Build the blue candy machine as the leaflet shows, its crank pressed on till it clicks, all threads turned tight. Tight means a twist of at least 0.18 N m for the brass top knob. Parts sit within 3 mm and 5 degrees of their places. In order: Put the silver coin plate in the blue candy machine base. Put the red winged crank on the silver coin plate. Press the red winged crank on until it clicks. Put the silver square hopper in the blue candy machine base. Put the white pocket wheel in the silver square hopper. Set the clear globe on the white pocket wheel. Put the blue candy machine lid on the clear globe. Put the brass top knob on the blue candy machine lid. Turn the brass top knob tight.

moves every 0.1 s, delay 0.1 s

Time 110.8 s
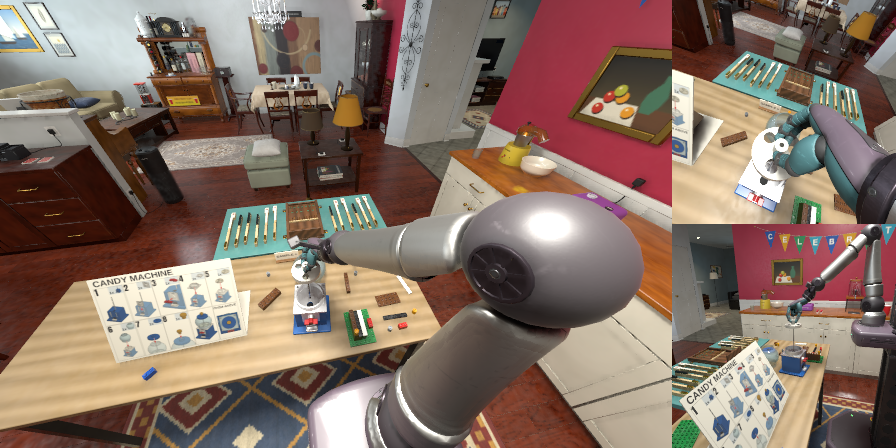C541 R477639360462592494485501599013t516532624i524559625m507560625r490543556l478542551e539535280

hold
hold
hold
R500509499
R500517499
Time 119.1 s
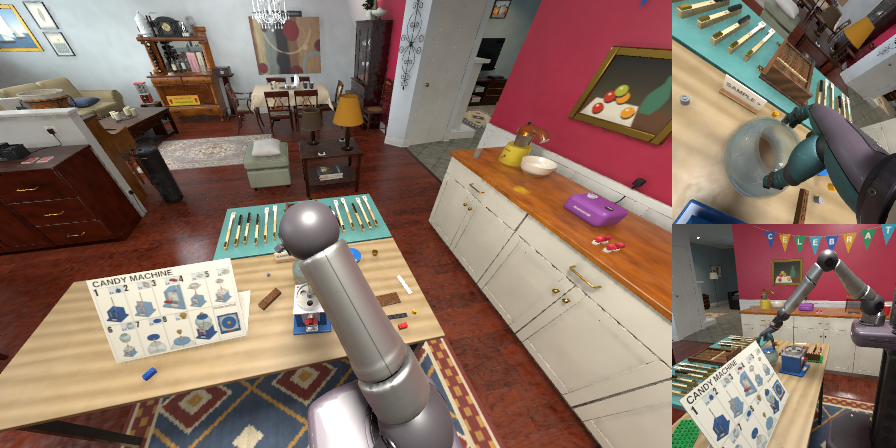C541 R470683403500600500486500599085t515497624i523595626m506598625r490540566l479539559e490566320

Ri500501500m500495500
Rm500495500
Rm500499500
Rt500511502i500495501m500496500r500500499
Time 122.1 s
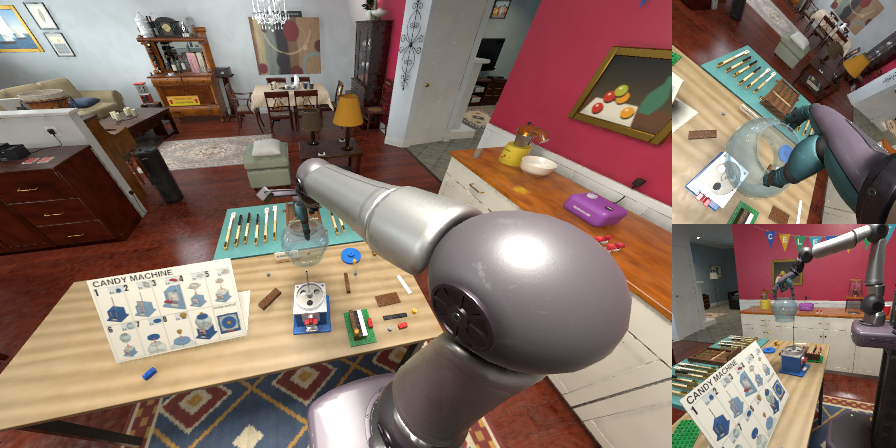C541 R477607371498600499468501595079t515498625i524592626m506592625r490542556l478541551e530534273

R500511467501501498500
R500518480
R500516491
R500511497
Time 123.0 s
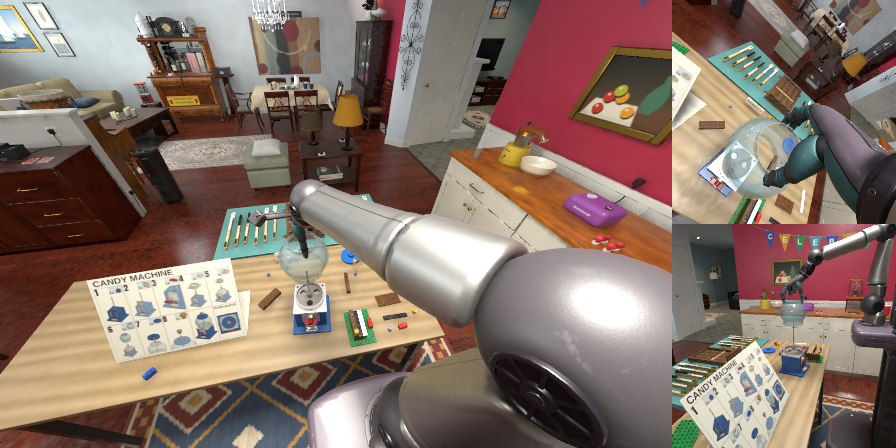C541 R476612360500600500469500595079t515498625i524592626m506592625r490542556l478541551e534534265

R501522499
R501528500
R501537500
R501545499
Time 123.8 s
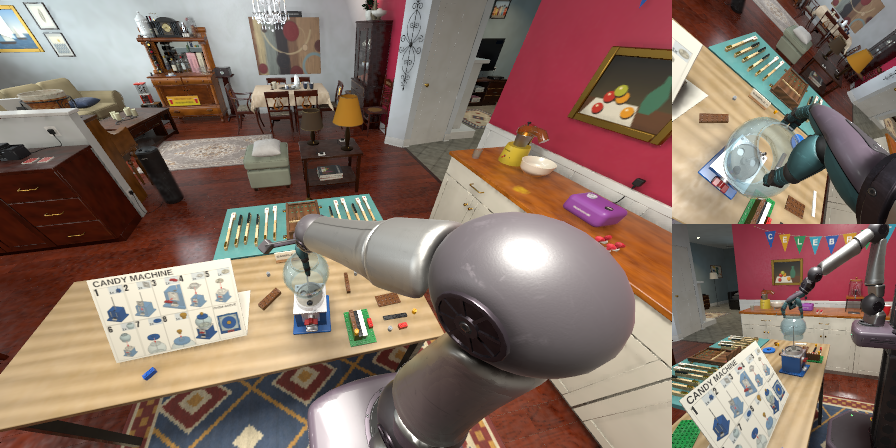C541 R476634361500600500469500595079t515498625i524592626m506592625r490542556l478541551e529534274

R500544498
R500535498
R501525498
R502518498
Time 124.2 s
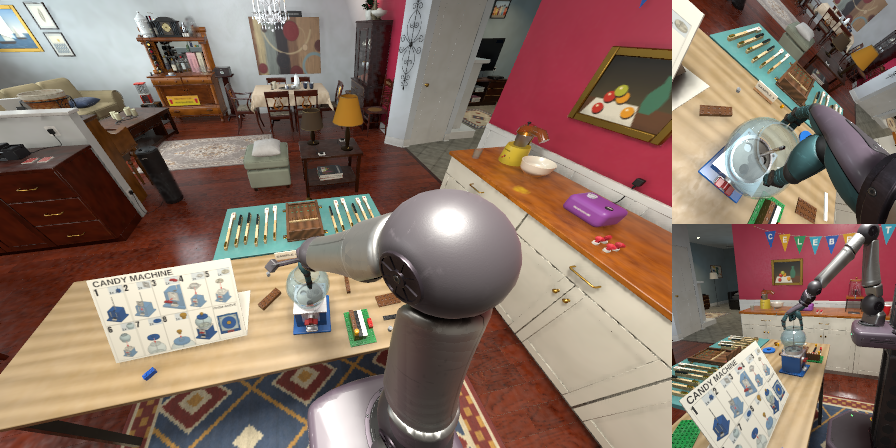C541 R476649360500600499469500595079t516498625i524592626m506592625r490543555l478542551e521536283

hold
R501506499500500499500t500521501i499489500m500488499
Rt500507501i500496500m500496500
R501502499t500499500i500501500m500501500
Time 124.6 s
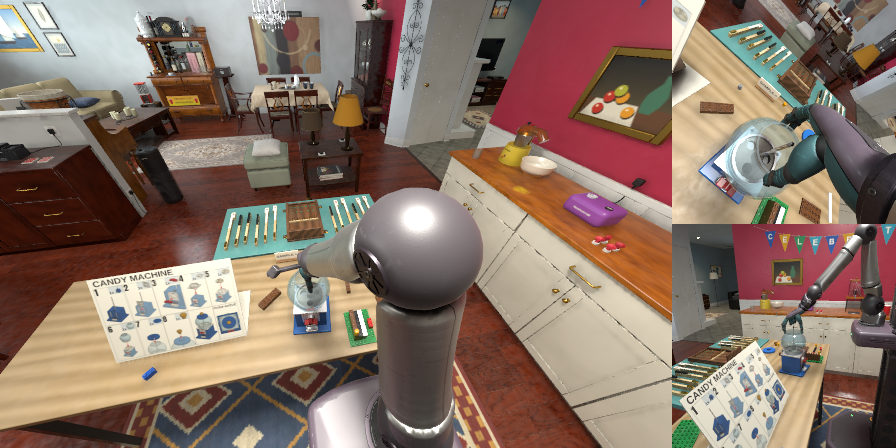C541 R476654360500600500469500595079t516498625i524592626m506592625r490543555l478542551e517537284

Rt500497500i500503500m500503500
Rt500496499i500505500m500505500
Rt500493499i500512499m500514500r500498503l501498504
Rt500494498m500511500r500498506l500499503
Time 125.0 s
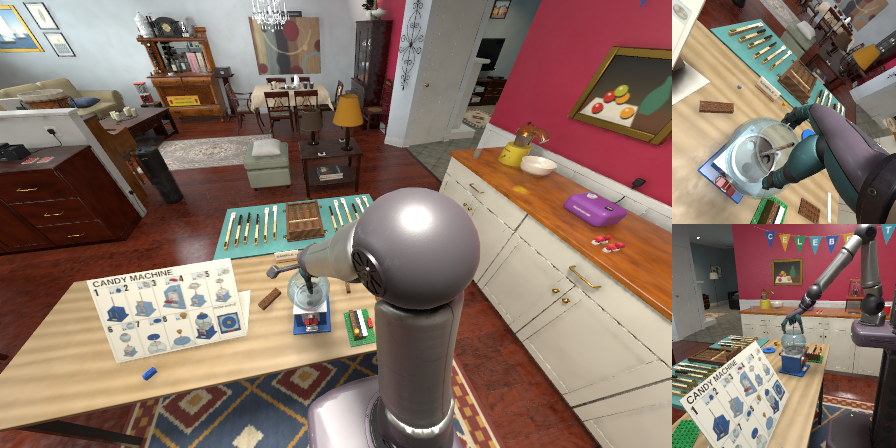C541 R476654361501600499468501595086t515494625i524595626m506595625r490543555l478542551e517537285

Rr500499504l501498506
Rr500499506l500499502
Rl501498503
Rr500500504l501499503
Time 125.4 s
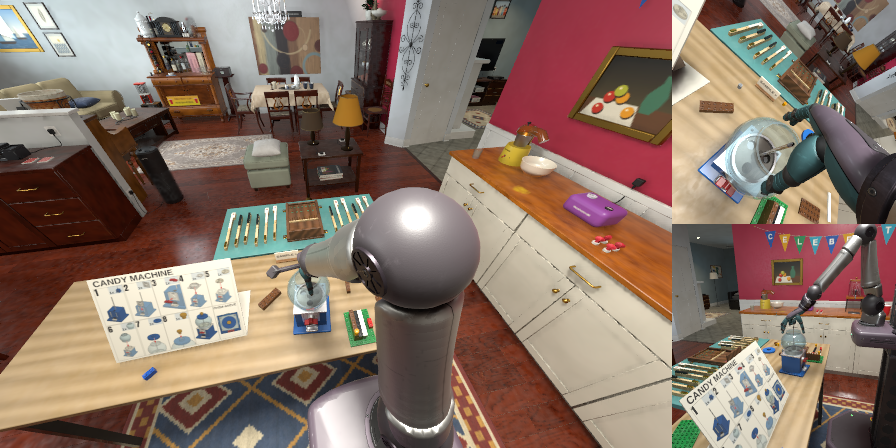C541 R476654360501600499469501595096t516488623i524605624m507606625r490540562l478539556e517537285

Rr500500502
Rr500500502
Rl500500501
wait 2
Rl500501501
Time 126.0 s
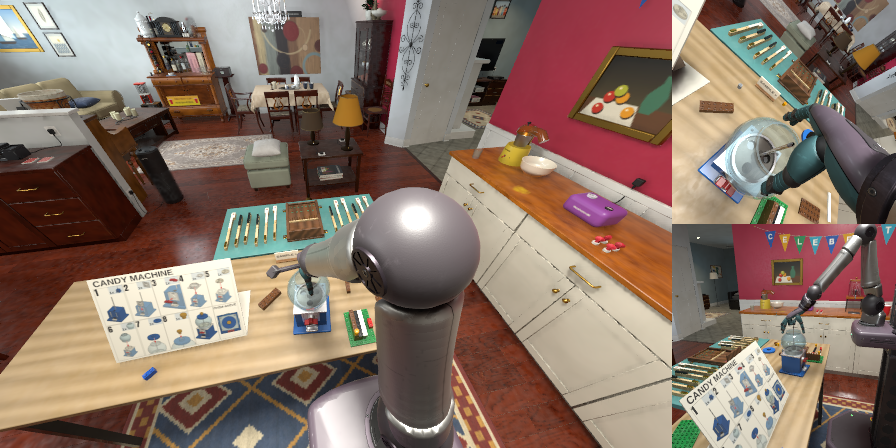C541 R476654360501600499469501595096t516488623i524605624m507606625r490540566l479539560e517537285

hold
hold
hold
hold
hold
hold
R501501499
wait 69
R501493499
R502484500t499510502i500494501m500494500
R505475505t499518502i500488501m500488500
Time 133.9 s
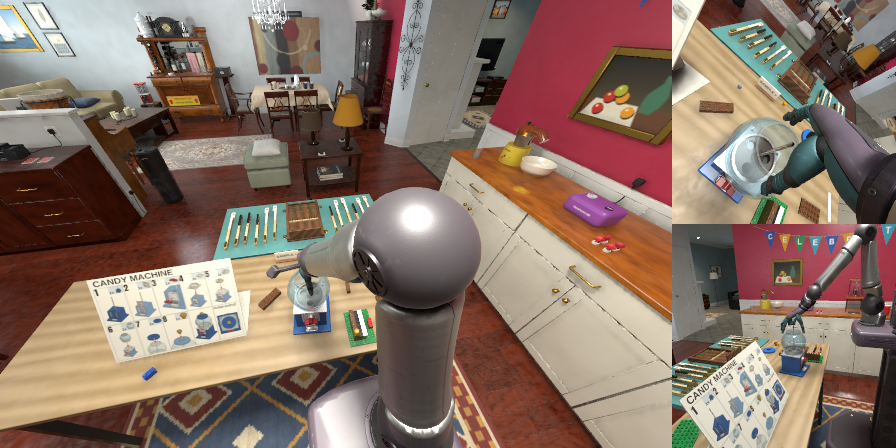C541 R476653361501600499469501595096t516488623i524605624m507606625r490540566l479539560e517537284

R509471512500500500500i500489500m500488500
R516475526499500499500t500512500i500493499m500488500
R523482540498499499500t500511500i500492499m500488500
R531495553498497499500t500506500i500489500m500488500
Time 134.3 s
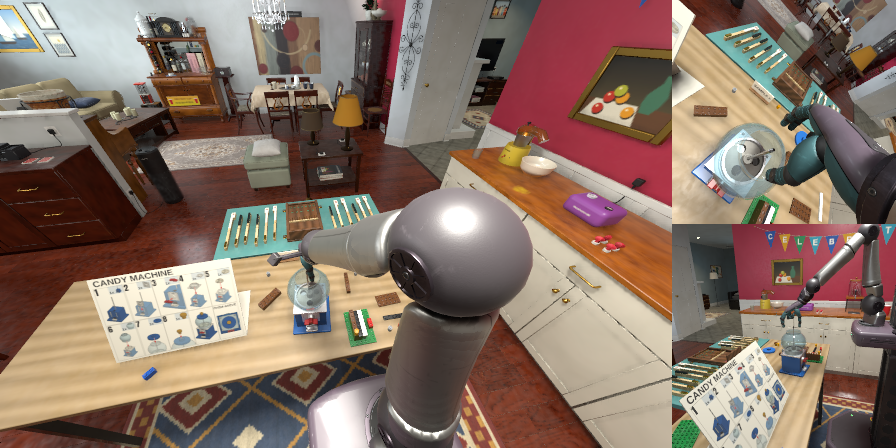C541 R480644366501600499469501595069t515507625i524592626m506591625r490540566l479539560e525536285

R536507560499496499500t500506500i500489500m500488500
R539519563500495499500i500495500m500495500e523517556
R539527563500494499500i500495500m500496500e529523561
R538533562501493500500t500503500i500496500
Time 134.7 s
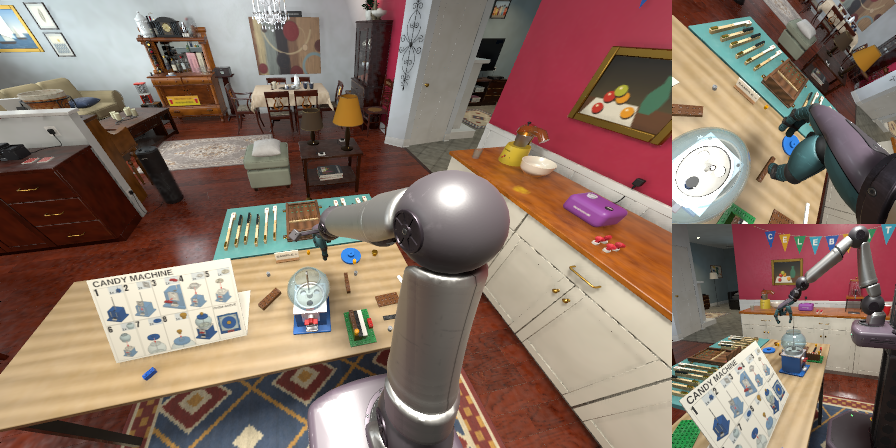C541 R489645383503600497465504594051t515514625i524581626m506579626r490540566l479539560e529539296

R537538560501493501500i500498500m500497500l500500499
R535542557501492501500t501512498i499494499m500493498r500501498l500500498
R534546554501492501500t500504499i500497499m500498499r499500500l500500499
R533550552501492501500t500499500i500501500m500502500l500500501
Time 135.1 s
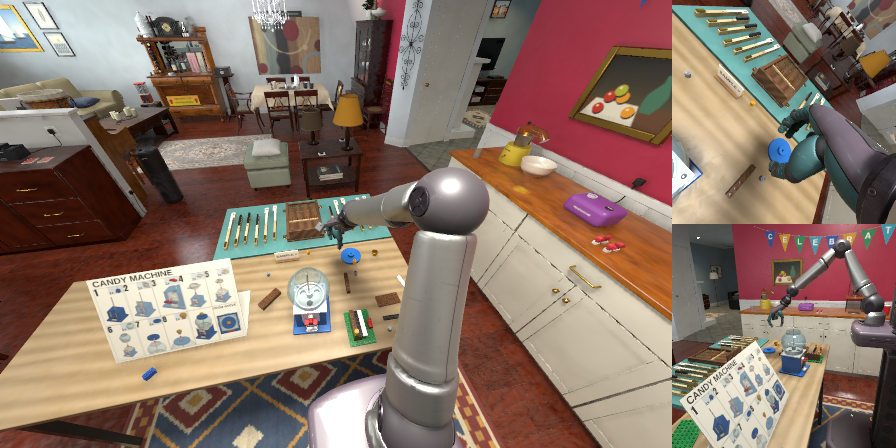C541 R501657404503600497457504590043t515518624i524577625m506575625r490540566l479539559e541550318

R531553550502492501500i500503501m500504501r500500501l500500501
R529556547502491502500
R526558542502491502500t500498500
R522556534502492502500
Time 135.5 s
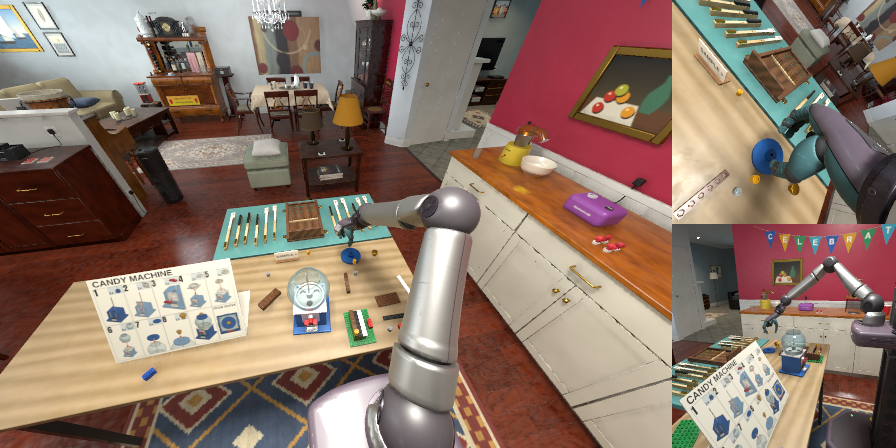C541 R511674422502600498449503586044t515518624i524577626m506577625r490540566l478539560e554570335

R516552525501494502500
R509541514501496501500
R504530506
R501517501
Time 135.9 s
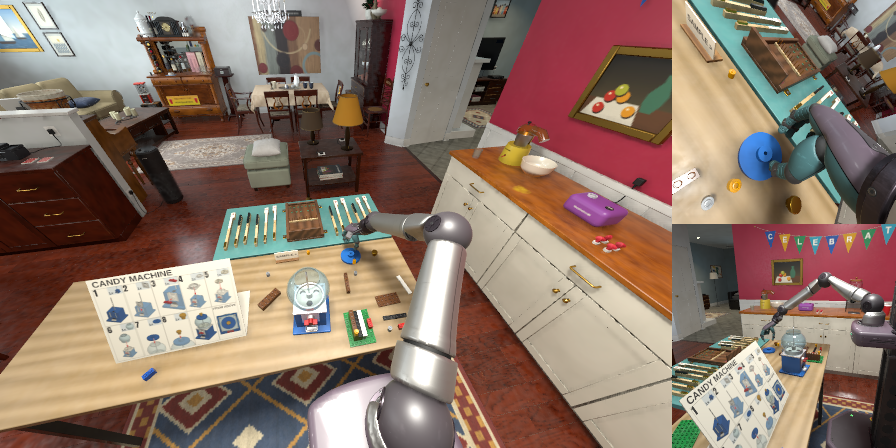C541 R517691432500600499442501581045t515517624i523577626m506577625r490540566l478539560e563591343

R500508499501500500500
hold
hold
hold
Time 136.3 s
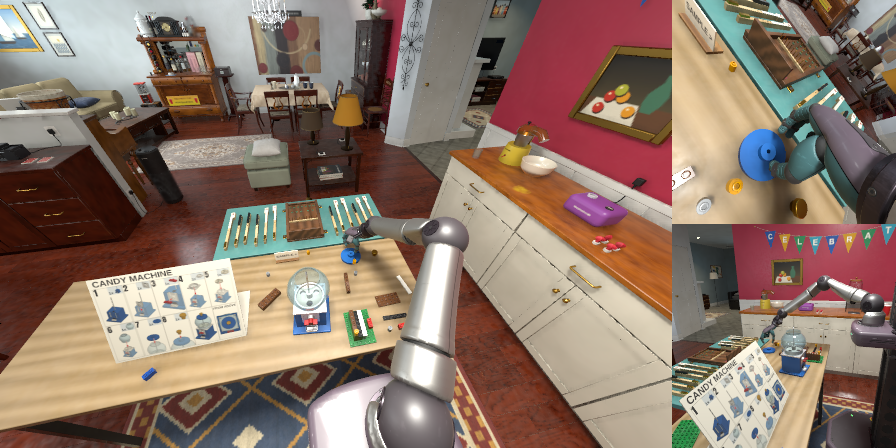C541 R517696432500600500441500581045t515517624i523577626m506577625r490540566l478539560e563595344

hold
hold
R499500499
R499499499
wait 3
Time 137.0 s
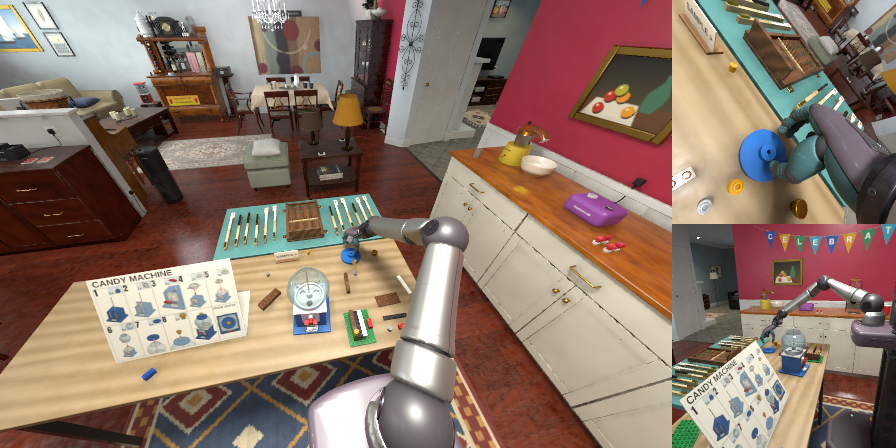C541 R517695432500600500441500581045t515517624i523577626m506577625r490540566l478539560e563594344

R500507499
R500514499
R501522499
R501526499
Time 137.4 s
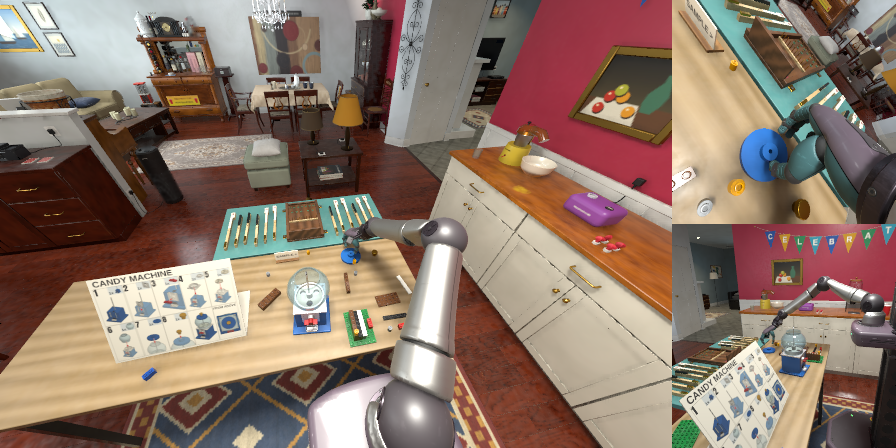C541 R517698432500600500441500581045t515517624i523577626m506577625r490540566l478539560e563596345

R501526499
R500521499
R500513499
hold
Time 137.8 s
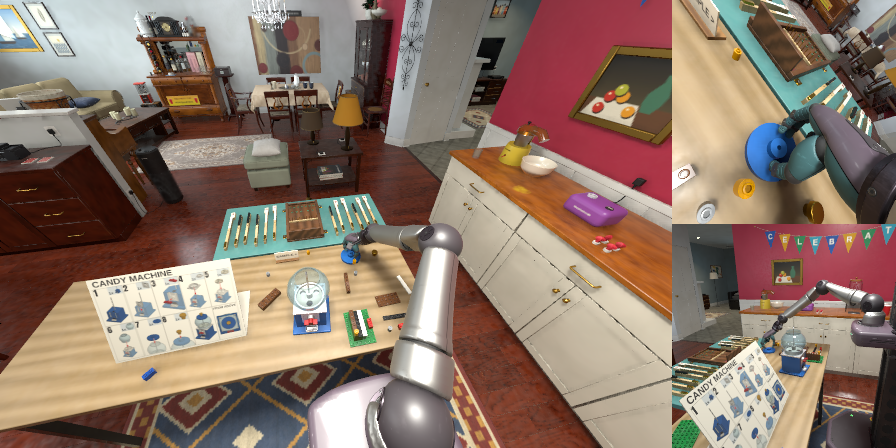C541 R517706432500600500441500581045t515517624i523577626m506577625r490540566l478539560e563602346

hold
Rt500505500i500494500m500495500
hold
Rt500505500i500494499m500495500
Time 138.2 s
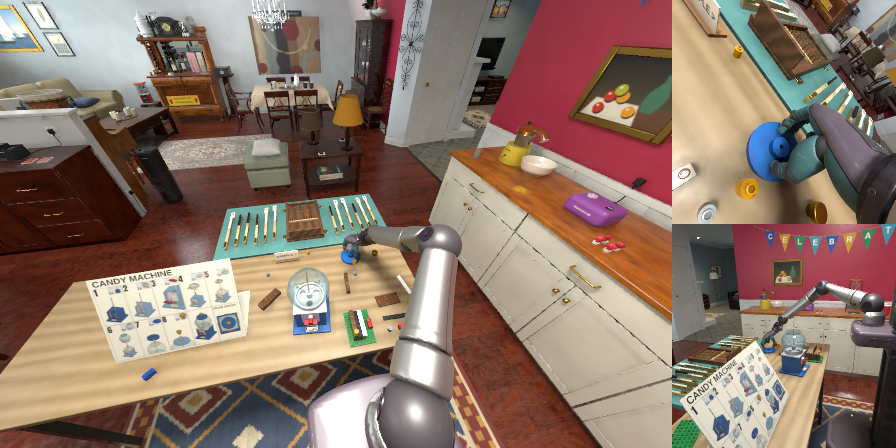C541 R517707432500600500441500581041t515519624i523574626m506575625r490540566l478539560e563603347

Rt500504500i500494499m500495500
Rt500504500i500494500m500495500
Ri500496500m500495500
Rt500504500i500496500m500495500
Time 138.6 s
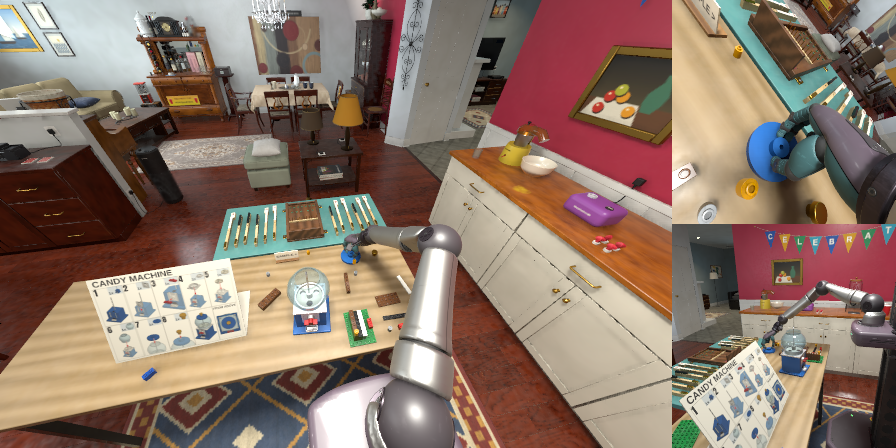C541 R517707432500600500441500581029t515524624i523567625m506568625r490540566l478539560e563603347

Rt500504500i501500500m500495500
Rt500503499i500499499m500499499
Rt501511498i499495499m500496498r500500498l500500498
Rt502519494i498491497m499492496r500500497l501500497
Rt502521494i499490498m499490496
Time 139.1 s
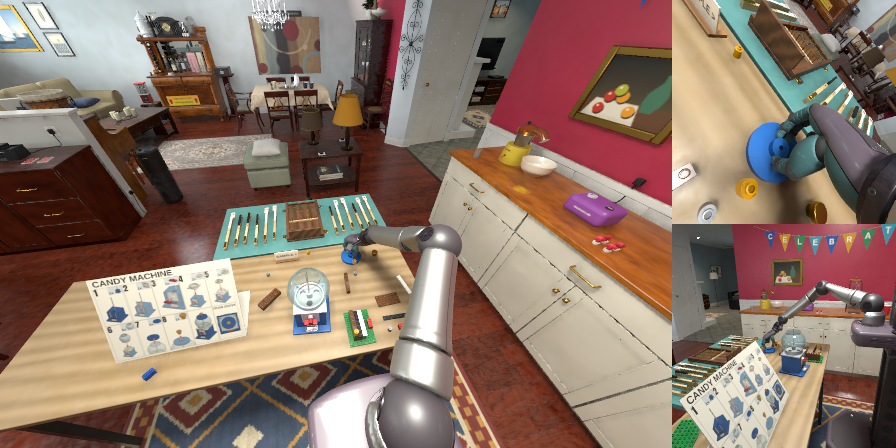C541 R517707432500600500441500581026t515525624i524566625m506566625r490540566l478539559e563603347

Ri499489497m499489496r500500497l501501497
Rm500489496r500500497
Rl500500498
Rt501520494i498491497r500500497l500500498
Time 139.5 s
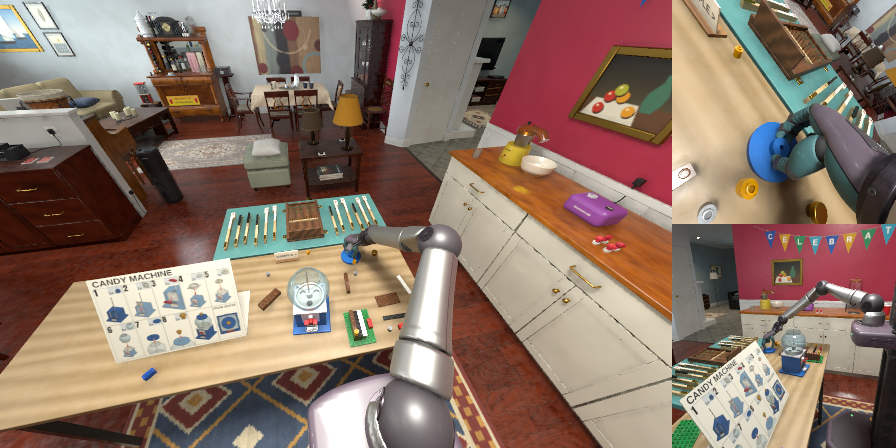C541 R517707432500600500441500581023t515527624i524564625m505566625r490540562l479540555e563603347

hold
Rr500501497l500501498
hold
R500495500t500514497i499494499m500493498r500501498l500501498
R500487500r499501498
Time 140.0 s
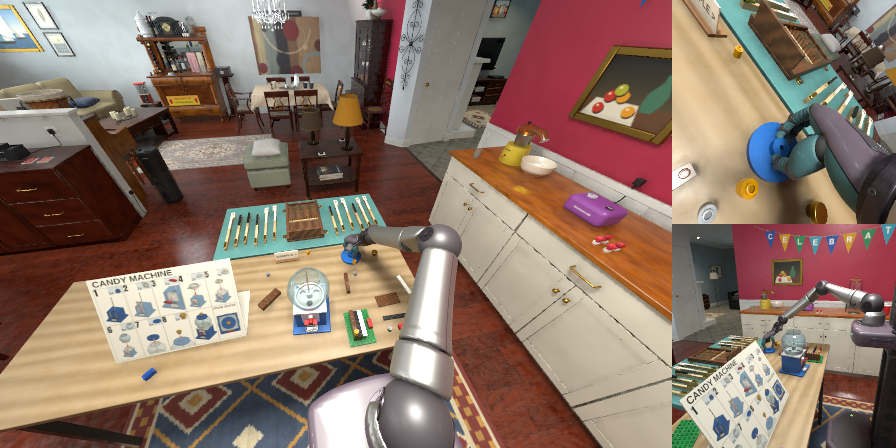C541 R517707432500600500441500581023t515527624i524564625m506566625r490541558l479541552e563602347

R500474500
R500462499i499493498m500492497r499501499
R498450497t500515496m500491497r500502499
R495440493500501500500t500517495i499492497m500490496
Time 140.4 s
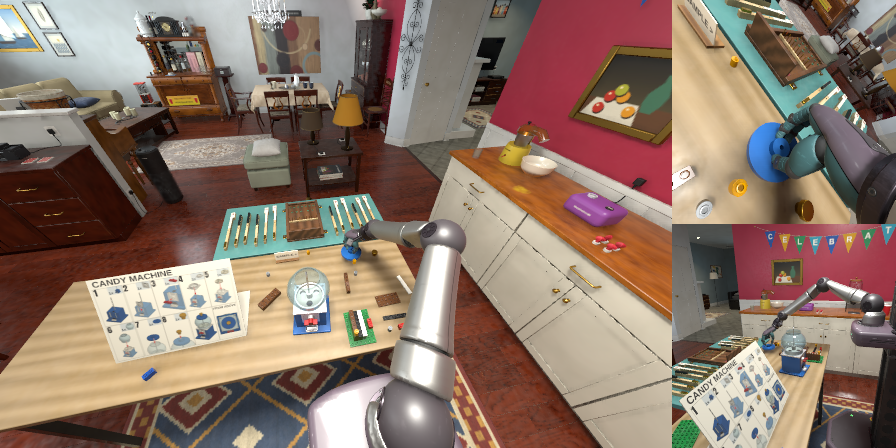C541 R517698432500600500441500581024t515527624i524564625m506566625r490542556l478541551e563597345

R490434485500502500500t501519494i498491497m500489496
R483432476t501520494
R477433466499503500500
R472437459499503500500
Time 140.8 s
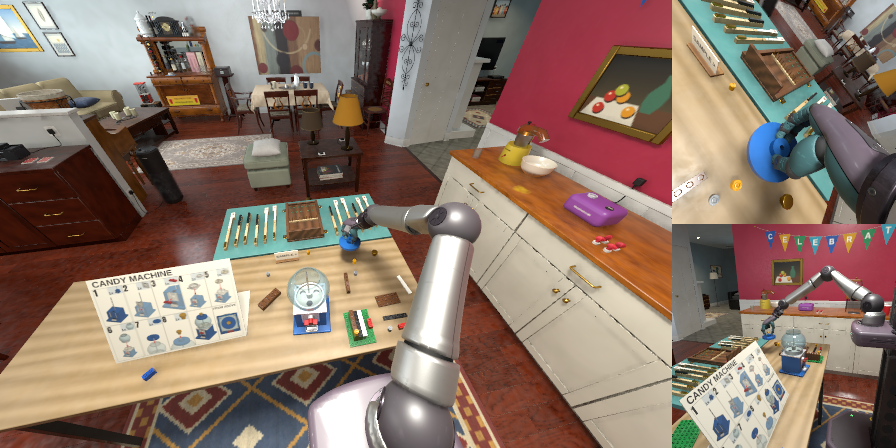C541 R513673426500600500443500582023t514527624i523564625m506566625r490543556l478541551e560575336

R470441453499503500500
R468446449500503500500
R467449446500503500500
R466453443
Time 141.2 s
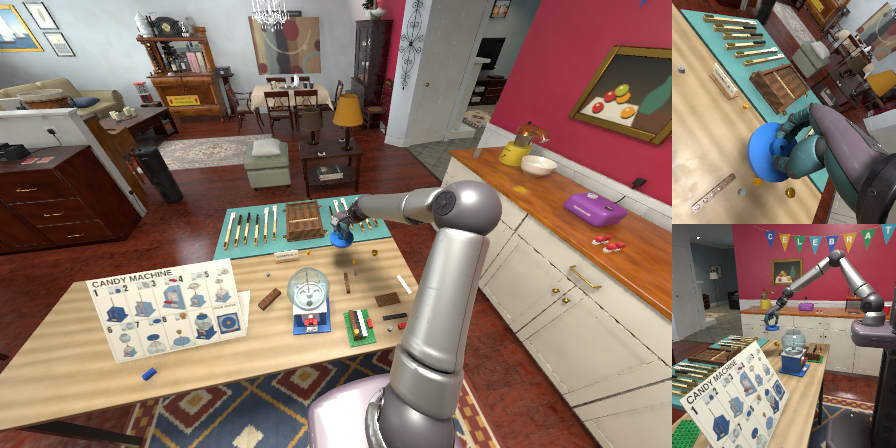C541 R503656412500600500446500584023t514527624i523564625m506566625r490543556l478541551e553559325

R466456440499502500500
R466460438499502500500
R466463436499503500500
R465467434
